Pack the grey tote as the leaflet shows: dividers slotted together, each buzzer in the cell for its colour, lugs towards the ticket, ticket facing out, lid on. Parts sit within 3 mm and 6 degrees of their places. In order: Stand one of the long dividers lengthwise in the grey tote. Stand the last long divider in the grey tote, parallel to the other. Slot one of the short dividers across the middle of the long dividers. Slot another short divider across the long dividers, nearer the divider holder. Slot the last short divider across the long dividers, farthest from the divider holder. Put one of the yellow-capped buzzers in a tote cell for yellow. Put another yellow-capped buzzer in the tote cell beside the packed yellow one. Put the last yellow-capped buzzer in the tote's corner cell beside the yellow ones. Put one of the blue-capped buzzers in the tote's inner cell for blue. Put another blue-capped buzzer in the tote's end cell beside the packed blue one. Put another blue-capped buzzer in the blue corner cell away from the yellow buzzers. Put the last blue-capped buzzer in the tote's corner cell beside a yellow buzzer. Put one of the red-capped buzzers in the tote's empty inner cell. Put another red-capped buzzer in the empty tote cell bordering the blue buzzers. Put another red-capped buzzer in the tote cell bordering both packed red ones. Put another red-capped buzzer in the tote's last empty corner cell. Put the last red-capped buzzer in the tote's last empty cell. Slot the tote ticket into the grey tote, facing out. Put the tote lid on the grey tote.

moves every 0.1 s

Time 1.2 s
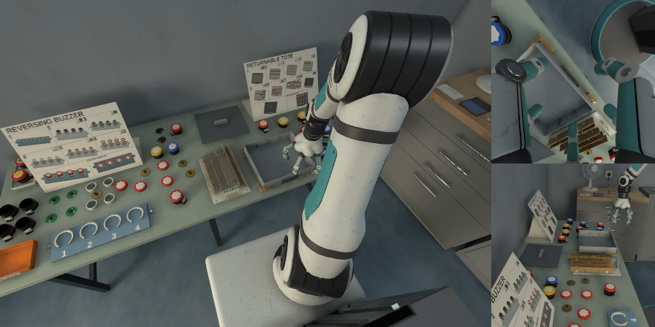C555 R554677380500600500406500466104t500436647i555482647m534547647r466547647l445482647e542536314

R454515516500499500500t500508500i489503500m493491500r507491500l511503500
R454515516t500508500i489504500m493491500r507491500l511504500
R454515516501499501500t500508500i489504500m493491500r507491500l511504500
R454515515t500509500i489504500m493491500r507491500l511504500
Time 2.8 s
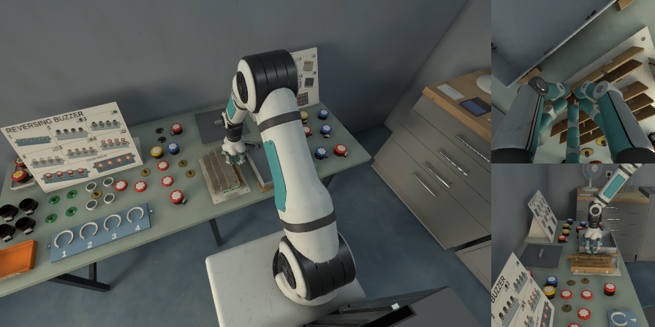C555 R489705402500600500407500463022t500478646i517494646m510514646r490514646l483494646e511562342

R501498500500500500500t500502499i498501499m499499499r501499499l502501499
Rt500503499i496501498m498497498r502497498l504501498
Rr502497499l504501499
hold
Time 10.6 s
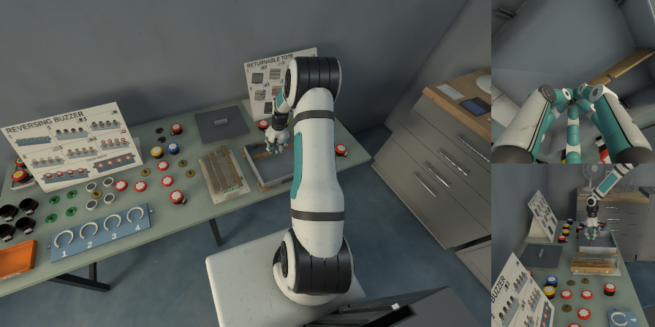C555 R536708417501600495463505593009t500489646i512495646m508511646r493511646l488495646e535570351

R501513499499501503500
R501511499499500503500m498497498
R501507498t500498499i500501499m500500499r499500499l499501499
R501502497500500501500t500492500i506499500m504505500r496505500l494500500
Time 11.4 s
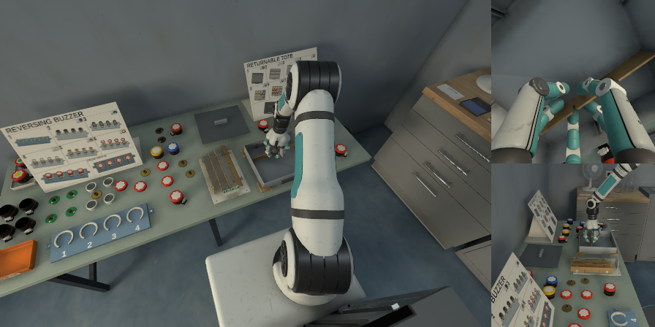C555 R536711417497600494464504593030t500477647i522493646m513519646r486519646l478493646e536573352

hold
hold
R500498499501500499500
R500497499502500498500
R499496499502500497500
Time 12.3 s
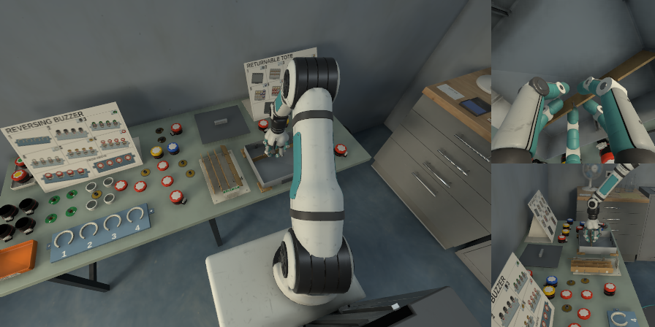C555 R536710417504600499463502593031t500477647i523492647m514519646r486519647l477492646e534570351

R500497499502500497500
R499496499502500497500
R499496499502500497500
R500497499502500497500
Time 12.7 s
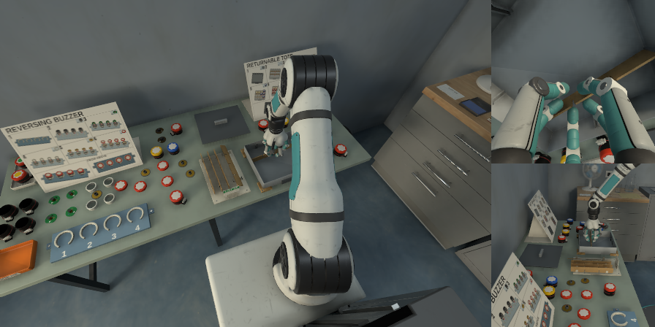C555 R536709417509600502463501593031t500477647i523492647m514519646r486519647l477492646e533568350

R501497498502500497500
R500497499502500497500
R500497500502499498500t500502500i499501500m500499500r502498500l501501500
R500498500t500505500i496502500m498496500r504496500l504502500
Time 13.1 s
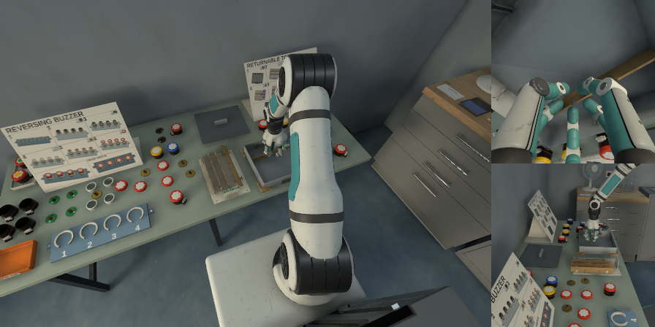C555 R536708417512599505462500593029t500478647i522493647m514519646r487518647l478493646e531567349

R500498500501500499500
R500499500t500505500i494502500m497496500r503496499l505501500
Rt500505500m497497500r503495499l505501500
Rt500505500i495501500m497496500r503495500l505501500
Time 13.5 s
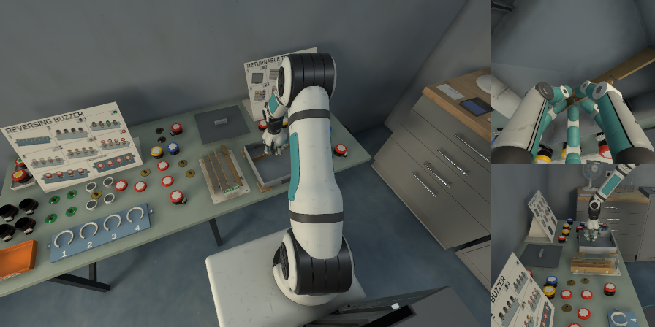C555 R536708417513599505463500593017t500485647i517495647m511514647r491513646l483494647e531567349

Rt500504500i495502500m497496500l505502500
R500499499i495502500m497496500r501499500l505502500
Rt500502498i496502497m498497497r502496497l503502497
Rt500502498m498497497r503496497l503502497
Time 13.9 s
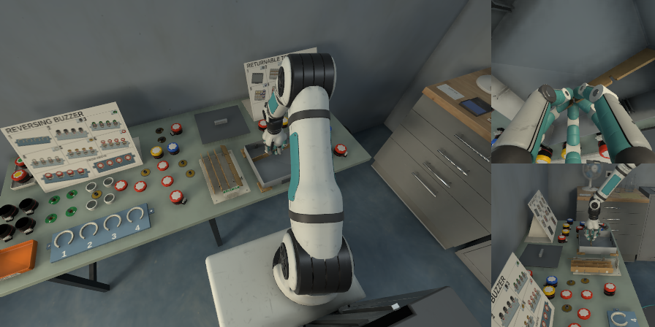C555 R535708417513599505463500593011t500488646i513495646m508512646r492511646l487495646e531567349

Rt500500501i498501500m498498500r502498500l502501500
Rt500500501i498501500m498497500r501498500l503502500
Rm498497501r501497500l503502501
Ri497502499m498496499l503502499
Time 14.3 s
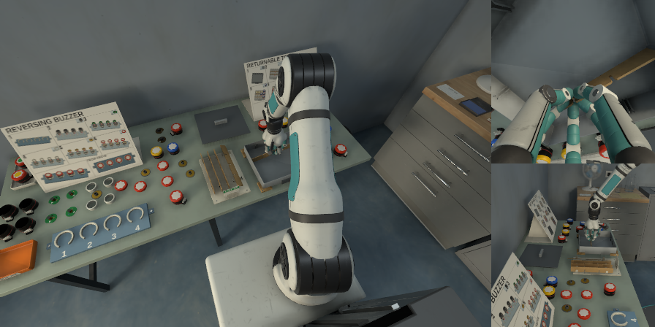C555 R535708417513599505463500593011t500488647i513495647m508511648r492511648l487495648e531567349

Rr502497499l503503499
R500500499501500501500i497503499m498496498r502496498l503503498
R499500498502500502500l504503498
R500500498501500503500i497503498m498496498
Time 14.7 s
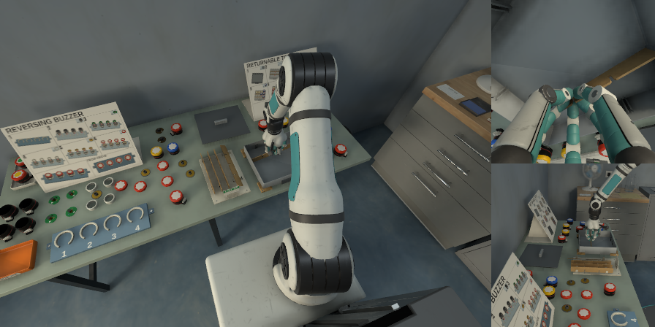C555 R535708417511599507463498593010t500488647i512495648m507511648r492511648l488495648e531566348

R500502499499500503500i497503498l504504498
R501504500499500503500m498495498
R501504500499499504500m499495498r503496497l504504498
Ri497504498m499495497
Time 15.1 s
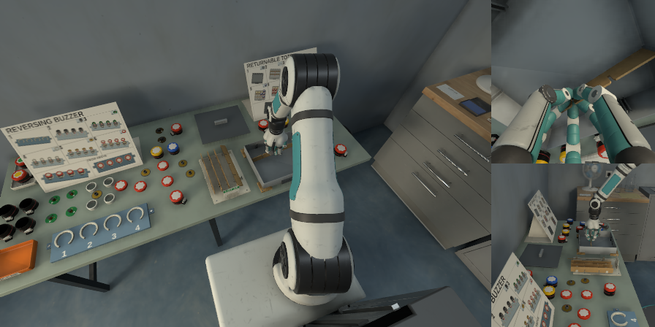C555 R535708418506600506462497592009t500488647i511495647m507511647r493510647l489495647e533567349

R501503499r503496497l503504497
hold
Rr503495497l503505497
Rm499495498
R501500499499500501500l503505498
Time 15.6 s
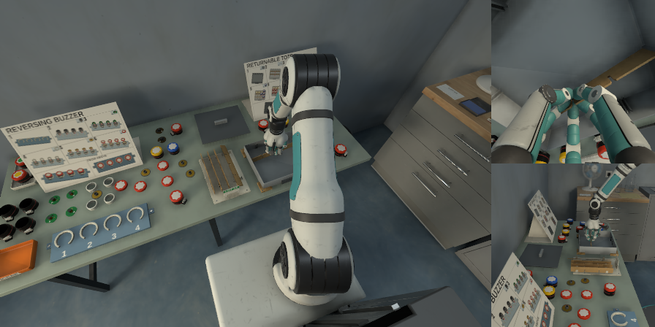C555 R535709418506600506462497592009t500488647i511495647m507510647r493510647l489495646e533567349

R500499499i498505498
R500498499499500501500m499494498
R500496499498500501500l502506498
R500495499498500501500
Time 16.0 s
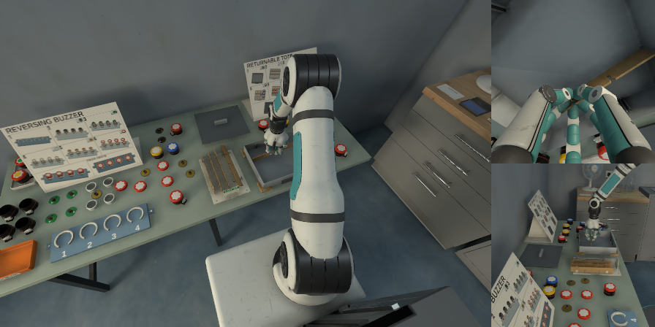C555 R535708417504600503462499593009t500488647i511496647m507511647r493511647l489495647e533567349

R500495500499500502500m500494497r503494497
R500495500
R500495499499500501500m500493496
R500496499498500501500i497505498l502506498
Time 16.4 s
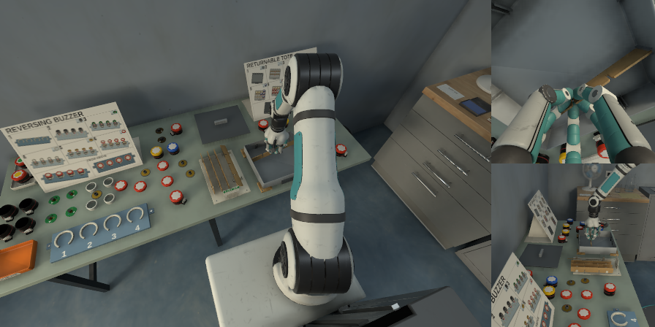C555 R535706417502600502462499593009t500488647i512496647m507511647r493511647l489496646e534567349

R500496499499500502500
Ri497506498m499493497
Rr502493497
Ri497506497m499492496l502507498
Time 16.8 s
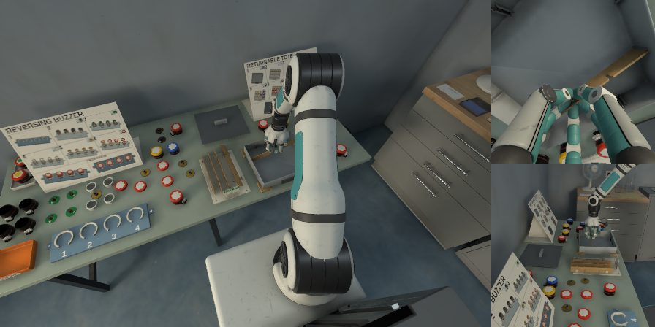C555 R535706417501600501462500593009t500488647i512496647m507511647r493511647l489496646e534567349

Rm499492496
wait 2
R499500498m498491496
R499502498r502492496
R499504498
Rl502507498
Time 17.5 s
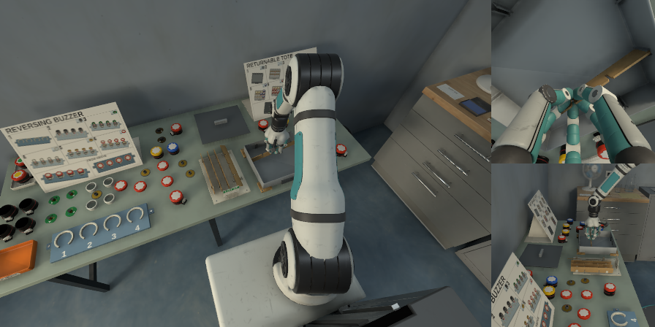C555 R535707417501600501462500593009t500488647i511496646m507510647r492510647l488496647e534567349

Rm499491496
Rr503492496
Ri498507497l503508498
R499500499r504492496
Ri498507498
R499500499m500490496
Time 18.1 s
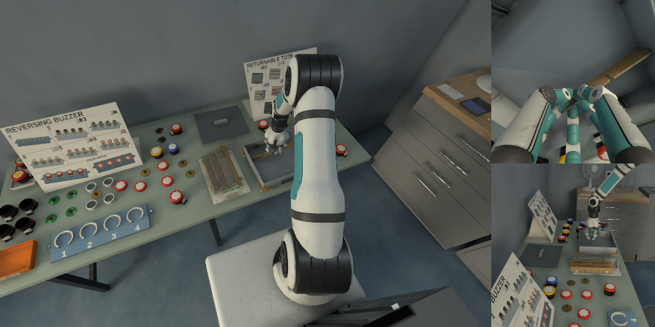C555 R535707417501600501462500593009t500488647i511496646m507510647r492510647l488496647e534568349

R499501499r504492495
R499503498l503508497
R499504498
R498504498
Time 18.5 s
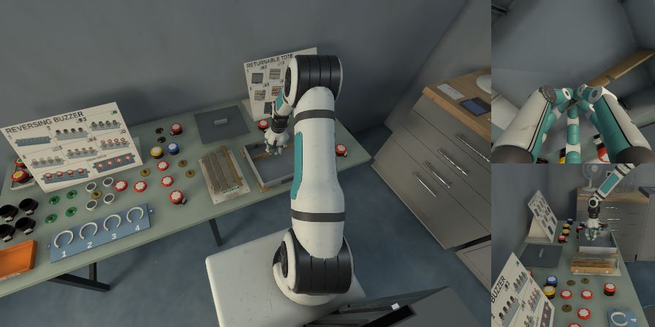C555 R535708417501600501462500593009t500488647i511496646m507510647r492510647l488496647e534568350

Rr504491495
hold
R499500498m500490495l504508496
Rm501490495r505491494
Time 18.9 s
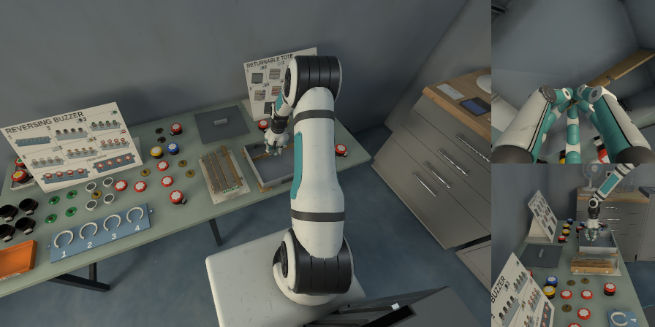C555 R535709417501600501462500593009t500488647i511496646m506510647r492510647l488496647e534569350

hold
Ri499507498
R499501498499500501500m501489496r505491494
R499503498499500502500l504509496
R499504498499500503500r506490494
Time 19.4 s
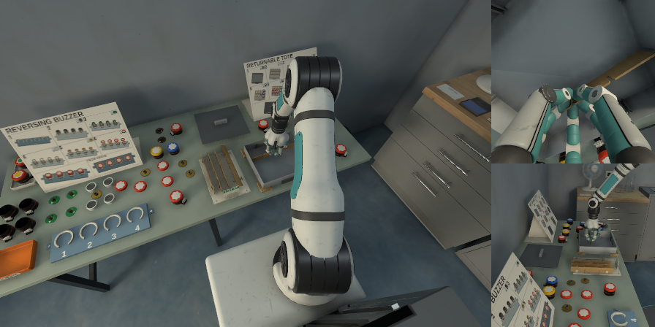C555 R535710417499600500462500593009t500488647i511496646m507510647r492510647l488496647e535570350

R499503498499500503500i500508499
R498503498499500503500
R498504498499499503500l505509496
R499504498499499503500
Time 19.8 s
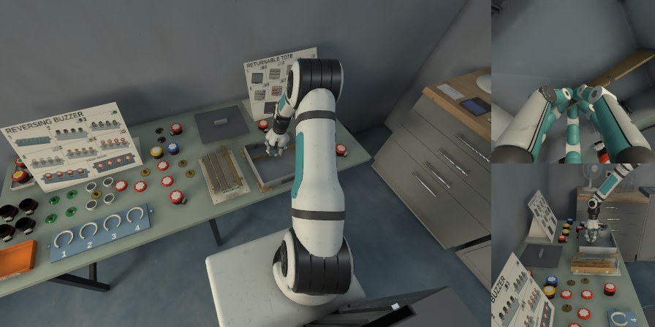C555 R535711417495600499462499593009t500488647i511496646m506510647r492510647l488496647e536571351

R499503498499500502500t500498500i502507499m503490496r505491494l503508496
R499501497t500495500i506506499m505494496r503495494l499507496
Rt500492500i511504499m508497496r500498495l495506496
R499499496t500490500i515503499m511501496r497502495l490504497
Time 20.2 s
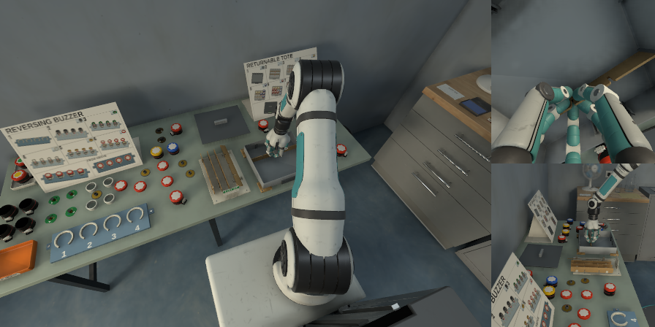C555 R535712417493600498462499593014t500483647i513497645m508511645r492511645l487496644e537572352

Ri515502500m511502498r497503497l489503499
Ri512500501m509502499r497503498l490501501
Rt500499500i508500501m506501500r497502500l492501501
R500499500i505501501m504500501r497502501l494501502
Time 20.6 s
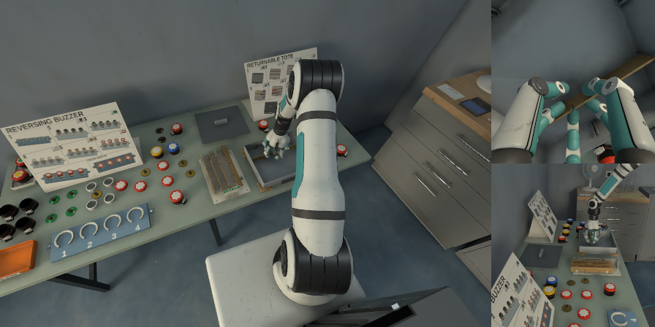C555 R535712416493600498462500593029t500476646i528497645m519515644r488516642l476498644e537572352

Ri497497501m500501501r498503503
Ri493495501m498502502r499503504l498501502
Rm497502502l501497502
Rt500503500i498497500m496504501r500501501l502495501
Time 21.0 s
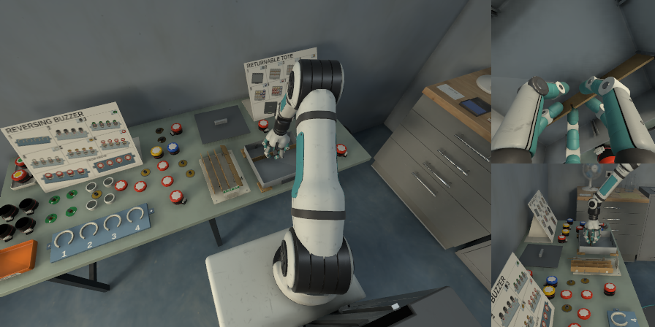C555 R535712416493600498462500593033t500476647i524493647m519518646r486519646l473497646e537572352

Rt500507500i497500500m494500501r502498500l506496500
Rt500510500i495502500m493496500r504495500l508499500
Rt500505500i491503500m493493500r506492500l510502500
Rt500505500i490503500m493492500r503496500l511503500
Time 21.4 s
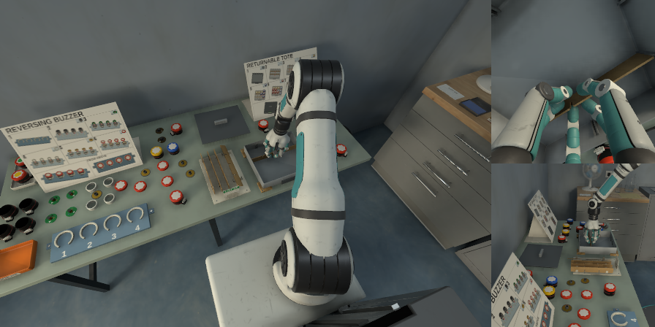C555 R535712416493600498462500593020t500485647i519494647m512516647r489515647l480494647e537572352

Ri495502500m497496500r503495500l505501500
Rt500501499i497501499m500499499r501499499l503501499
Rt500502498i496501497m498496497r503495497l504501497
R500500499
R500501500t500502499i497501498m497496498r503495498
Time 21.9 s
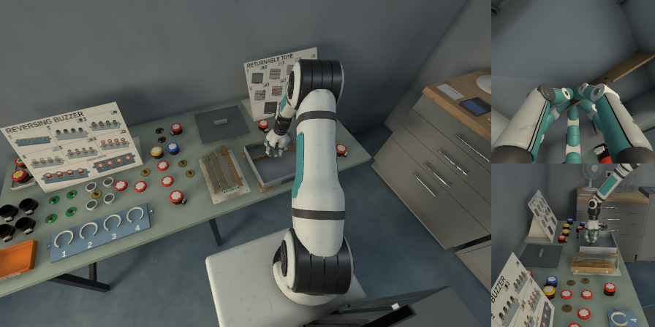C555 R535712417493600498462500593012t500488645i512496645m509512646r491512646l488495645e537572352

Rt500501500i499501499m498497498r502497498l501501499
R500499499t500496500i503500500m501501499r499501499l497500500
Rt500490501i508498501m505506500r495506500l492498501
Rt500489501i509498501m505507501r494507501l490498501
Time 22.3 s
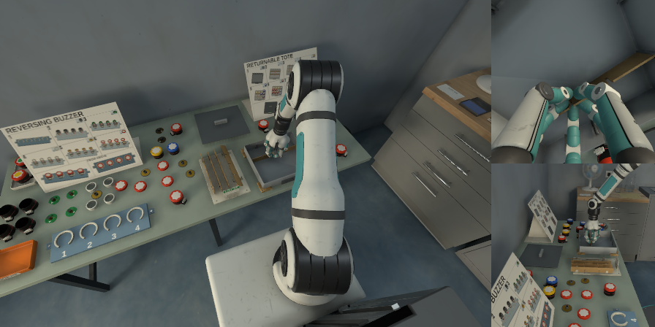C555 R535713417493600498462500593016t500484646i515495645m509513645r491513645l485495645e537572352

R501499499i508498501m505506501r495506501
Ri504499501m502503501l496499501
hold
hold
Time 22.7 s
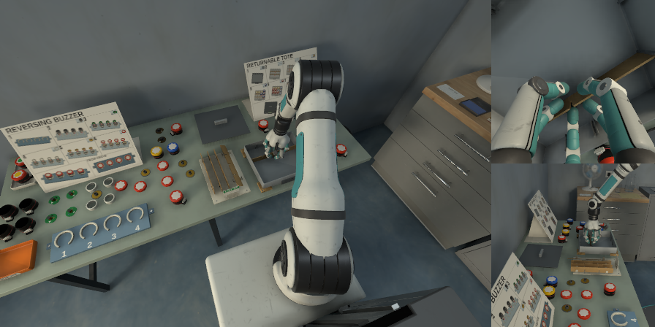C555 R535713417493600498462500593031t500476646i522493647m514519647r486519646l478493647e537572352

R501487499
R500475499500499500500
R492469497501492500500
R482471494501484500500t500498500i502499500m501502500r499502500l498499500
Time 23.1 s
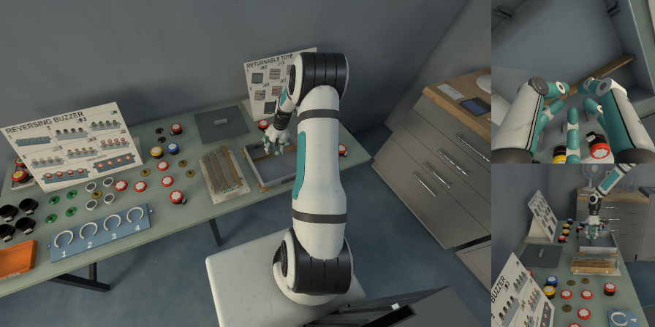C555 R532702416493600498454499589031t500476646i522493647m514519647r486519646l477493647e536566348

R472481492502475500500t500495500i505498500m503504500r497504500l495498500
R464493490502468499500t500491500i508497500m505507500r495507500l492497500
R461499489502465499500t500490500i510497500m507509500r494509500l490497500
R461499489502465499500t500491500i509497500m506508500r495508500l491497500
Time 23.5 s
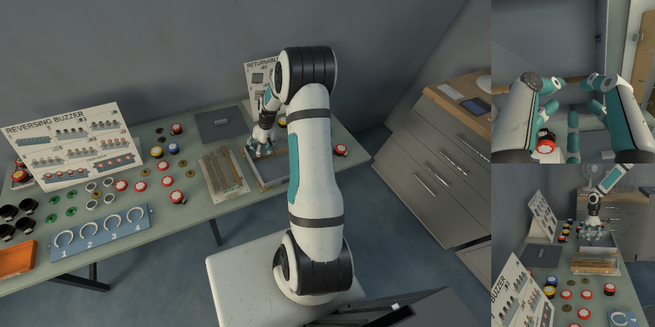C555 R517699412495600498418497557051t500466646i531490647m519527646r480527646l469490647e528561345

R461499488502465499500
R461499488502465499500
R461499489502465499500
R462499489501465499500
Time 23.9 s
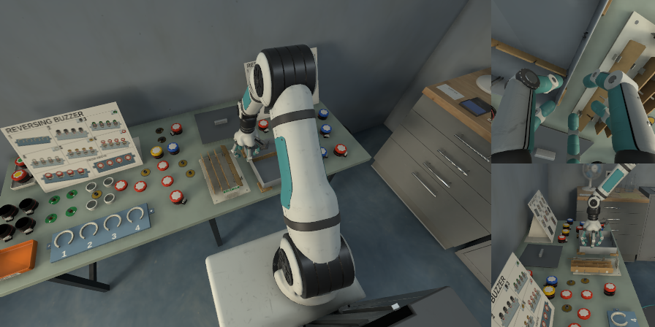C555 R499699407498600500400498506059t500462646i535488647m522530647r478530646l465488647e519560342

R463500489501466499500
R465502490501469499500
R475508492500477499500
R486513495500487500500
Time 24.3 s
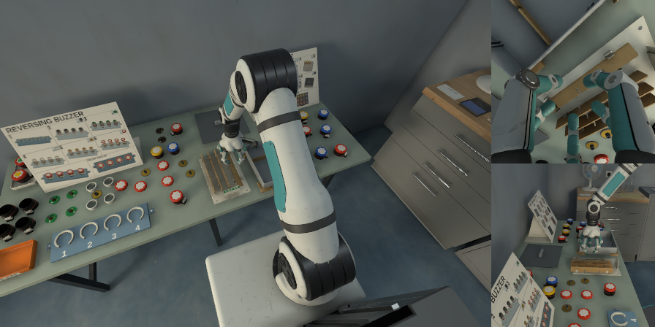C555 R486702404501600500406501466059t500462646i535488647m522530647r478530646l464488647e511562341

R495510498500494501500
hold
hold
hold
hold
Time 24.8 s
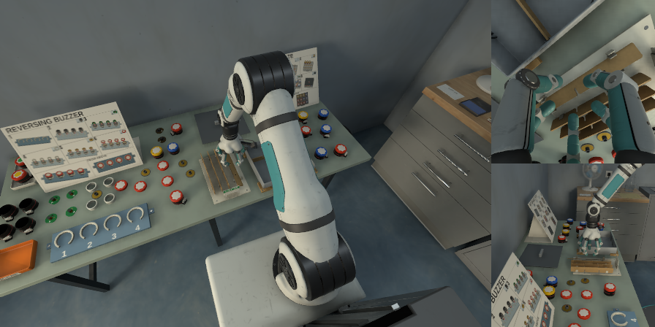C555 R485704403500600500407500463059t500462646i535488647m522530647r478530646l464488647e509563342

hold
hold
R502499500
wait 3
R501506500t500496500i504499500m502503500r497503500l496499500
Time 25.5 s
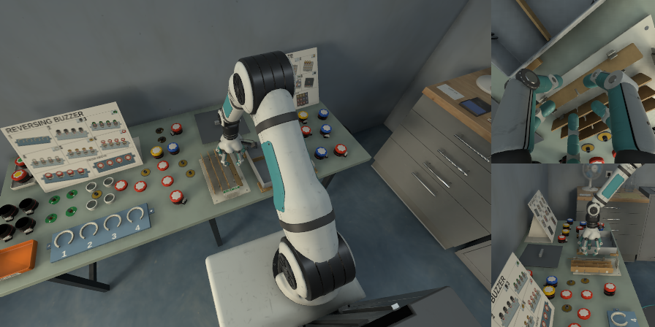C555 R486704404500600500407500463059t500462646i535488647m522530647r478530646l464488647e509563342

R501513500
R501515500
R501514500m501501500
R501512500501500499500
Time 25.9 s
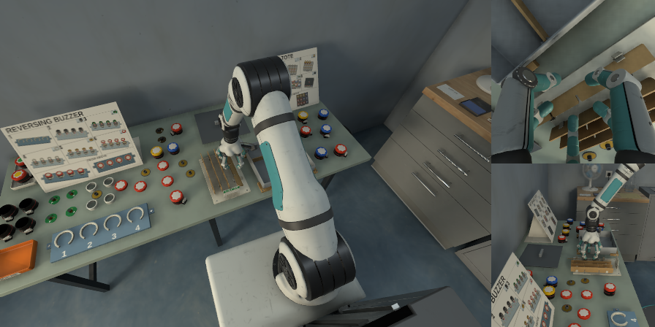C555 R486710404500600500407500463067t500459646i539487647m524533647r476533646l461487647e508568345

R501510500
R501509499500500500500
R501508499
R501504499
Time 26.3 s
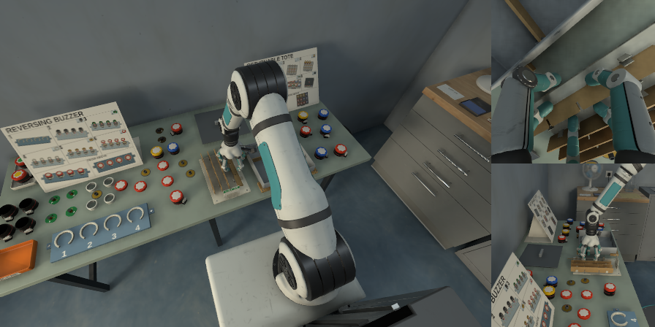C555 R486715404501600500407501463067t500459646i539487647m524533647r475533646l461487647e508571346

R501501499
hold
Rt500501500i498501500m499499500r501499500l502501500
Rt500505500i495502500m497496500r503496500l505502500
hold
